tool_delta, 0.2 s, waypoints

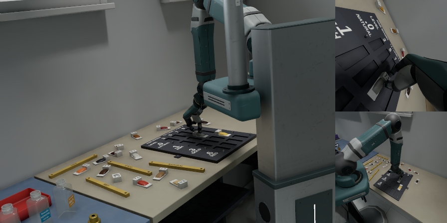R 67 551 1656, 22 95 20, -79 5 60, 5, tips 15 32 125, 15 60 126, 6 44 65. Base. Camera 582, -3 26 96, 99 11 0

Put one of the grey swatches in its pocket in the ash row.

R499500501500500500495t500501500i500499500m500500501
